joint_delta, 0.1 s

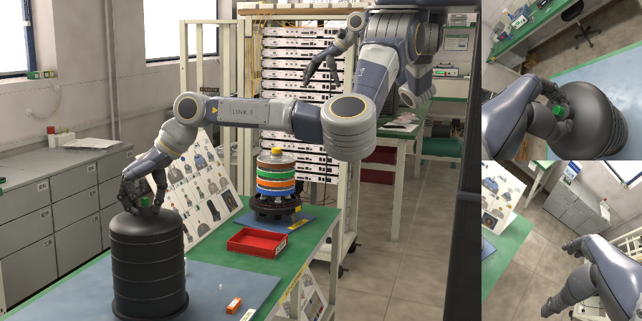R joints 80 56 -46 105 59 -98 -2, 429 -427 424, 0 0 -100, 100 0 0, 96, tips 15 -12 123, 21 106 124, 4 106 125, -13 107 122, -28 104 102. L joints 81 62 -84 79 48 -56 23, 510 508 247, -2 -1 -100, -92 -39 2, 24, tips 15 -27 124, 24 -65 125, 7 -66 125, -10 -43 56, -22 -42 51. Torso joints 771. Base. Camera -111 1341 611, 42 -87 -25, -90 -44 0

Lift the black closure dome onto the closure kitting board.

R500502502500502499501500 L499486491488487519499485t503475492i498514496m500513495r500500500l500500500 T499 B500500500
